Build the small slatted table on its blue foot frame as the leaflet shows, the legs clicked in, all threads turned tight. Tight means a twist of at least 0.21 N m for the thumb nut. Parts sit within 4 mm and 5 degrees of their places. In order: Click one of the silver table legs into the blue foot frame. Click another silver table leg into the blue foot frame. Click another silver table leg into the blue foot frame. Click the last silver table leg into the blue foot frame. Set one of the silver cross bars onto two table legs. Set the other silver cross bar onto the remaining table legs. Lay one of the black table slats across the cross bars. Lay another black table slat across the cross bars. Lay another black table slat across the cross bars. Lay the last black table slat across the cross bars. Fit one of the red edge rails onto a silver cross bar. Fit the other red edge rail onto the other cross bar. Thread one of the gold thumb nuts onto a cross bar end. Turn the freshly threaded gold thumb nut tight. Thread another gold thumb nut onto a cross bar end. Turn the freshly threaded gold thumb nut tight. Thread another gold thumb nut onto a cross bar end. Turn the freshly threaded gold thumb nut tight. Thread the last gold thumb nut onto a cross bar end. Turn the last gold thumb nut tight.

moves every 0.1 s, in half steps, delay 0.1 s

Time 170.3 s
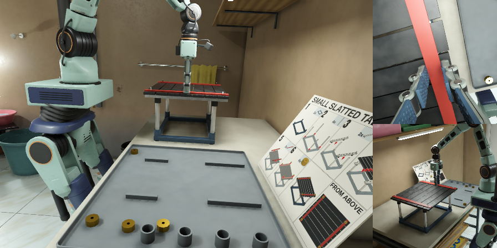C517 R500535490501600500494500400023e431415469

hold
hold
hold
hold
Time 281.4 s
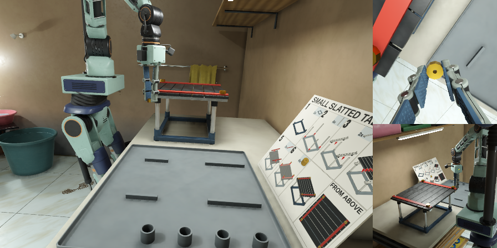C517 R468536473500600499581499441026e403418509

R568458592502432500500
R572478600502432500500
R575490605502432500500
R575494605502432500500
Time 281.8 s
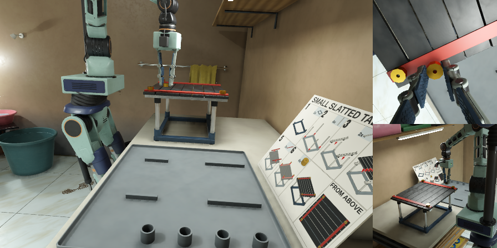C517 R483527494500600499599500489026e408418512

R575496605500432500500
R575498605500432500500
R575498605501432498500
R575496605501432498500e569536487
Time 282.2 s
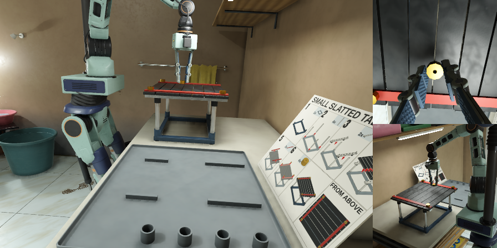C517 R499526517499600499592501540026e421423510

R573496604501434498500
R575496605502432500500
R576496607502432500500
R573496605500434498500
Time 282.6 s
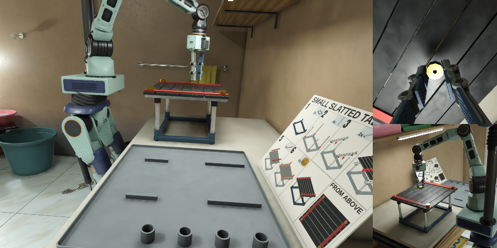C517 R516525539499600499561501579026e440433511

R573496605501432496500
R573496604501436498500
R568498592501460498500
R558500578500484498500
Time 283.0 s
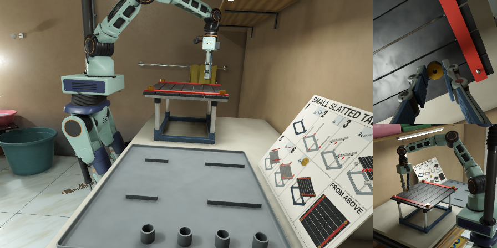C517 R532524562499600500517500598026e458444522

R542500560
R529500540
R515504519
R505504505
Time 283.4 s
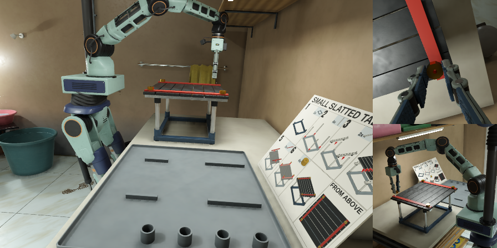C517 R540525573500600499514501599026e464449531

R500504500
hold
hold
hold
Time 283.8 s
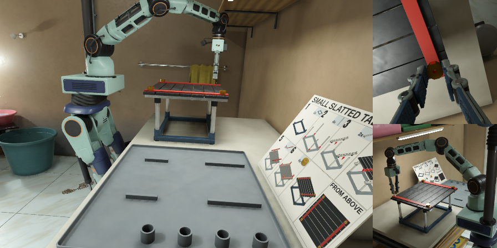C517 R540525574501600499514500599026e464449530

R509510496
R515518494
R513520495
R505514497500500498500
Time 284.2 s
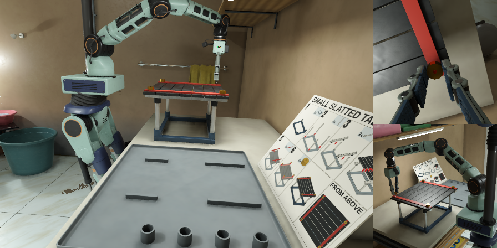C517 R543528573500600500515500599026e466451531

R500512500
R498512500e502508493
R500512500
R500510500
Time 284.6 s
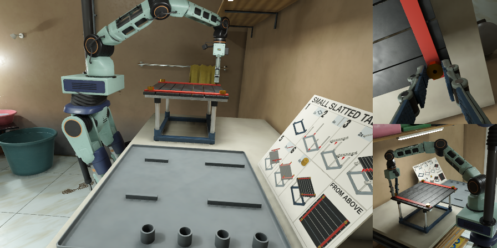C517 R542531573501600499515501599026e466452530

R500504500
R500504500500508500500
R500504500500544500500
R500504500500584500500
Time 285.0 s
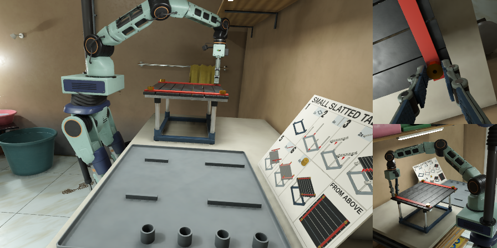C517 R543531573501600500521500598026e466453530

R500504500500604500500
R500504500500608500500
R500504500500608500500e495486514
R500504500500608500500
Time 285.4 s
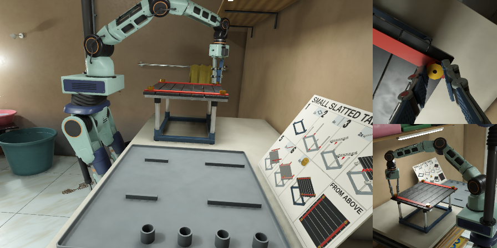C517 R543531573501600499582500557026e465449533

R500504500500608500500
R500504500500606500500
R500504500500608500500
R500504500500608500500e494488518
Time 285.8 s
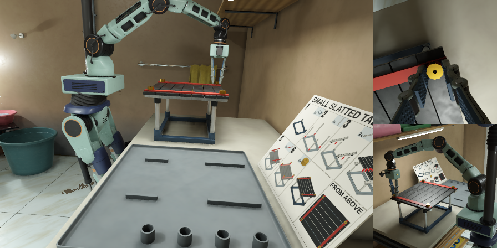C517 R543531573501600500596499472026e463445539

R500504500500608500500
R500504500500608500500
R498504500500608500500
R498504500500608500500
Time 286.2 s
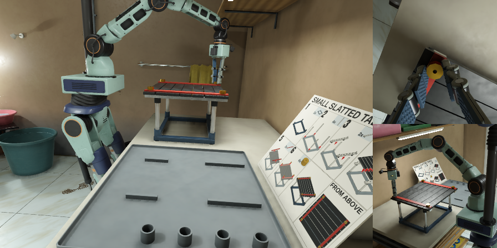C517 R543531573501600500547499412026e462442543

R500504498500610500500e494492518
R500504500500608500500
R500504500500608500500
R498504500500608500500
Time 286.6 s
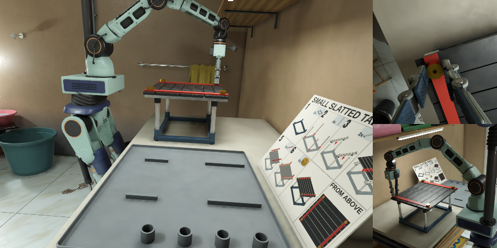C517 R543531573501600500469500405026e461440548

R498504500500608500500
R500504500500608500500
R500504500500608500500e497496519
R500504500500608500500
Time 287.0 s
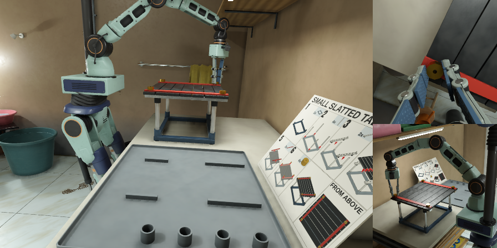C517 R542531573501600500410501456026e460439553

R500504500500608500500
R500504500500608500500
R500504500500608500500
R500504500500608500500
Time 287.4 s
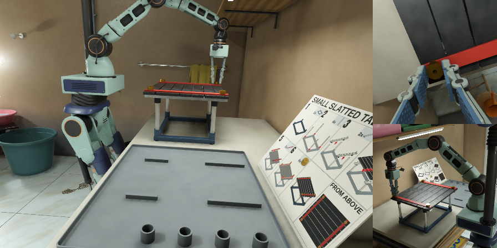C517 R542532573501600500406501533026e459438558

R500504500500608498500e497496519
R500504500500600498500
R500504498500562500500
R500504500500524500500
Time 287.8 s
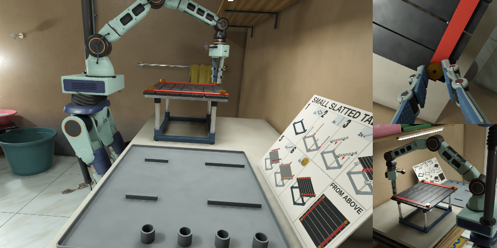C517 R542532573501600500444501583026e458438561

hold
hold
R500504500498500500510
R500504498498500500509
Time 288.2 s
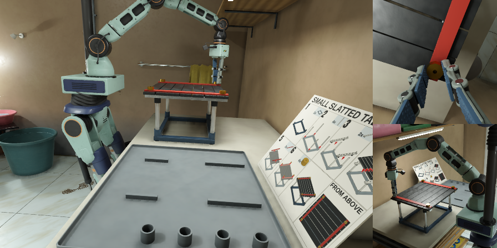C517 R542532573501600499448501585027e458438562

R500502500500500500500
R500500500
R500500500500492500500
R500500500500456500500
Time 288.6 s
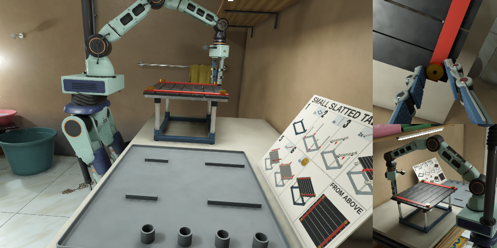C517 R542532573501600499446501584035e458438562

R500500500500416500500
R500500498500396500500
R500500500500392500500
R500500500500392502500
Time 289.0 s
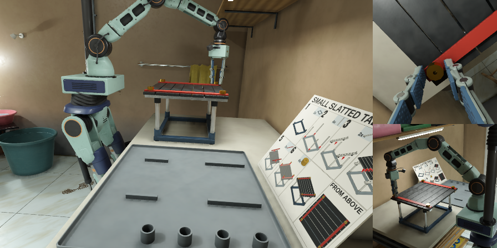C517 R542532573501600499404501529035e459438558

R500500500500392502500
R500500500500392500500e505504472
R500500500500392500500
R500500500500392500500
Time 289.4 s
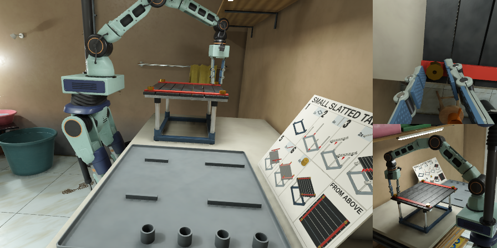C517 R542532573501600499413501450035e460439552

R500500500500394500500
R500500500500392500500
R500500500500392500500
R500500500500392500500e508510473
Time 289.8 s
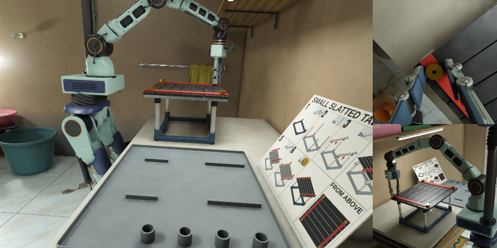C517 R542532573501600500475500403035e461440548

R500500500500390502500
R500500500500392502500
R500500500500394500500
R500500500500394500500
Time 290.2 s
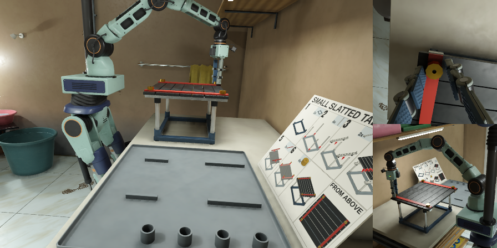C517 R543532573501600500553499415035e462442542

R500500500500392500500e506514476
R500502500500392500500
R500502500500394500500
R500500500500392500500
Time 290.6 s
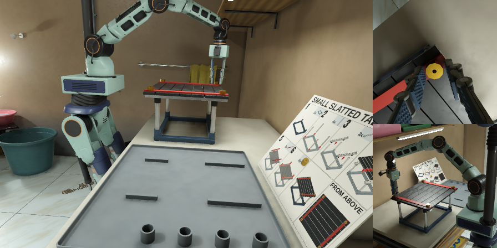C517 R543532572501600500598499480035e464445538

R500500500500394500500
R500500500500392500500e506518476
R500500500500392500500
R498500500500394500500
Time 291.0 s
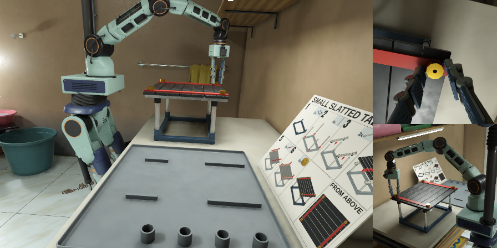C517 R542532572501600500582500558035e465449533

R500500502500394500500
R500500502500392500500
R500500500500400500500e506520482
R500500498500438500500
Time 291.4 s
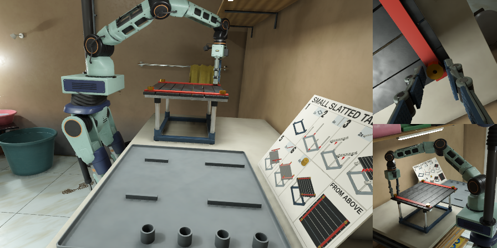C517 R543532572501600499518500598035e466452530

R500502500500478500500
hold
R500500500500500500483
hold
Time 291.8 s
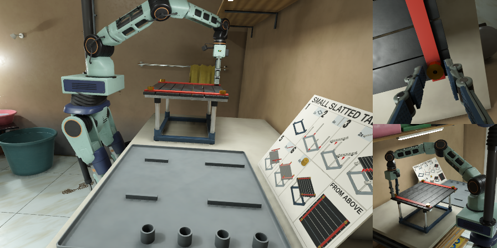C517 R542532572501600499508501600033e467453529

hold
hold
hold
hold
R500500500500546500500
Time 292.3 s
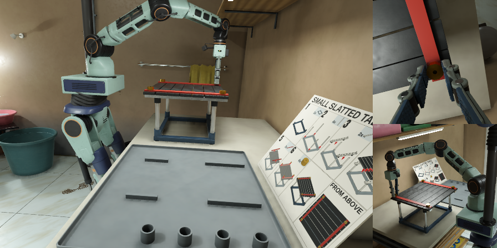C517 R543532572501600500508500600026e467453529

R500500500500592500500
R500500500500608500500
R500500498500608500500e493482514
R500500498500608500500
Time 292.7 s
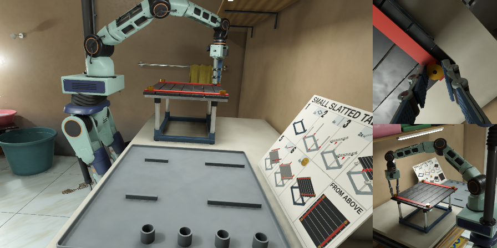C517 R543532573501600500573500568026e465449533

R500500498500610500500
R500500498500610500500
R500500498500610500500e494486516
R500500498500608500500
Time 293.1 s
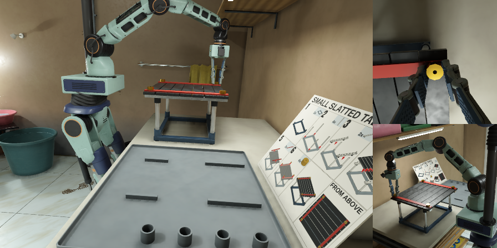C517 R543532573501600500600499494026e464446537

R500500498500610500500
R500500498498610500500
R500500498498610500500
R498500499500608500500e494488518
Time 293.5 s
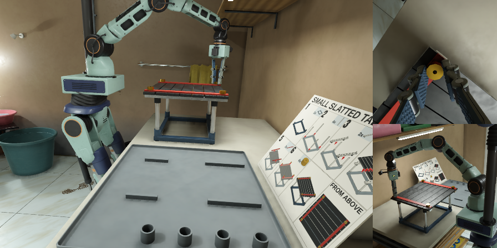C517 R543532573501600500571499430026e463444540

R498500499500610500500
R500500498500610500500
R500500498500610500500
R500500498500608500500
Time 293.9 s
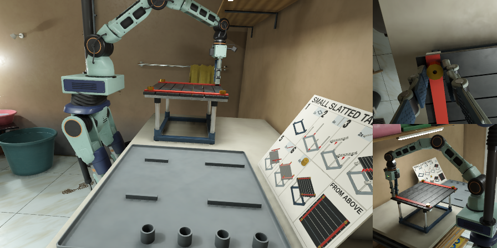C517 R543532573501600500487500401026e461441546

R498500499500610500500e497494519
R498500499500608500500
R500500498500610500500
R500500498500610500500
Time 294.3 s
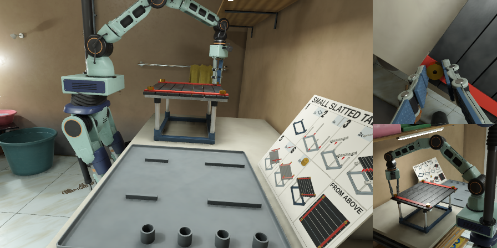C517 R543532573501600500419501442026e460439551

R500500498500608500500
R500500498500608500500
R500500498500608500500
R500500498500608500500e497496519
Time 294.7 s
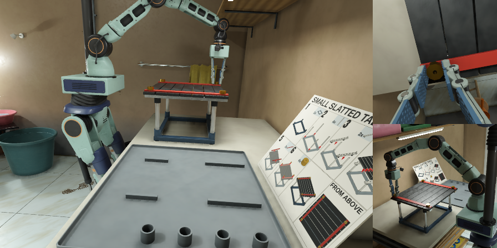C517 R542532573501600500402501520026e459438557

R500500498500608500500
R500500498500610500500
R500500498498602500510
R500500498498564500509
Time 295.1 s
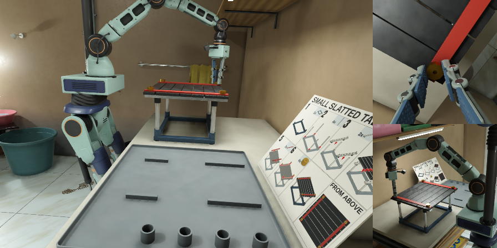C517 R542532573501600500445500584026e459438562

hold
hold
hold
hold
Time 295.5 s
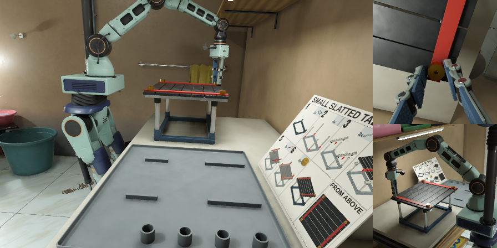C517 R542532572501600499454501589035e458438562

hold
hold
hold
R500500502500456500500
R500500502500410500500
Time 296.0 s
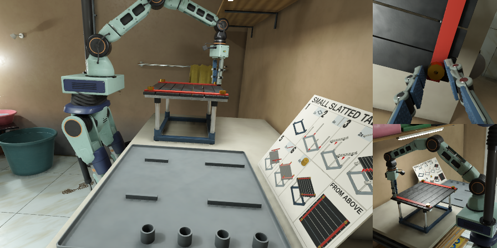C517 R542532573501600499450501587035e459438562

R500500500500394500500e503500470
R500500498500392500500
R500500498500394500500
R500500500500394500500
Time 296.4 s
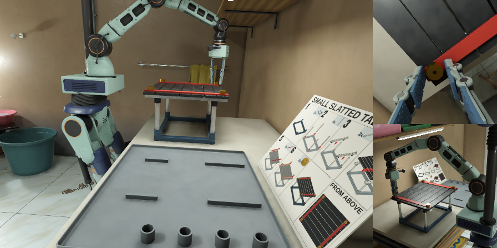C517 R542532572501600499403501526035e459438556

R500500500500392502500
R500500500500392502500
R500500500500394500500
R500500500500394500500e505508472
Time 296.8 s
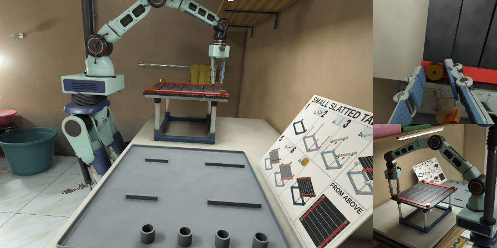C517 R542532573501600499410501457035e460439553

R500500500500394500500
R502500500500392500500
R500500502500392502500
R500500500500394502500
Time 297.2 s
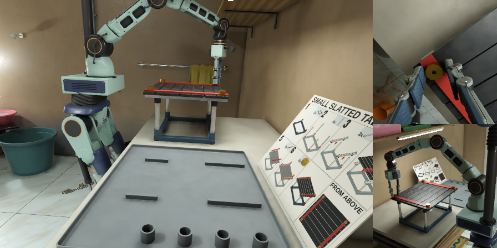C517 R542532573501600500479500402035e461441546

R500502500500394500500
R498500500500392500500
R498500500500390500500e508512473
R500500500500392500500
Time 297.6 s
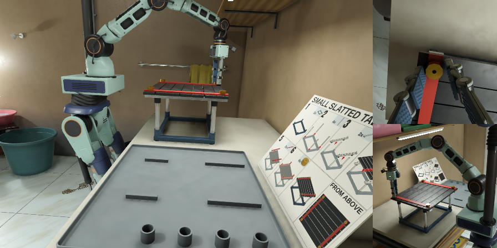C517 R542532573501600500556499417035e462443541

R500500500500394500500
R500500500500394500500
R500502500500392500500
R500500500500392500500e509518477
